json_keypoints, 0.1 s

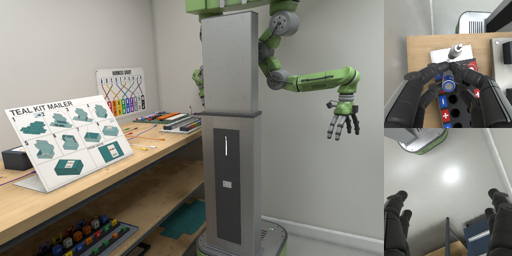R 40 -479 37, 0 0 -100, 89 -46 0, 126, tips 18 -74 147, 18 74 147, -18 74 147, -18 -74 147. L 376 387 70, -5 -39 -92, -100 1 5, 0, tips 18 8 146, 18 -5 146, -18 -6 146, -18 6 146. Base. Camera -1335 -569 370, 82 54 -22, 54 -84 -5
{"right": {"points": [40.1, -478.8, 156.9, -24.9, -444.8, 37.1, 104.6, -512.6, 36.8], "thumb": [18.4, -73.8, 146.7], "index": [18.4, 73.7, 146.7], "middle": [-18.4, 73.7, 146.7], "ring": [-18.4, -73.7, 146.7]}, "left": {"points": [382.1, 434.2, 180.6, 366.0, 387.1, 70.9, 386.0, 386.9, 69.9], "thumb": [18.3, 7.9, 146.3], "index": [18.4, -4.8, 146.4], "middle": [-18.4, -6.1, 146.2], "ring": [-18.4, 6.3, 146.4]}, "base": [0.0, 0.0, 0.000]}

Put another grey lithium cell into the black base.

{"right": {"points": [40.2, -478.6, 157.0, -24.7, -444.6, 37.1, 104.7, -512.4, 36.9]}, "left": {"points": [382.3, 431.1, 181.9, 366.2, 383.9, 72.3, 386.2, 383.7, 71.3], "thumb": [18.3, 5.2, 145.3], "index": [18.4, -0.5, 143.8], "middle": [-18.4, -2.1, 144.2], "ring": [-18.4, 1.2, 144.1]}}
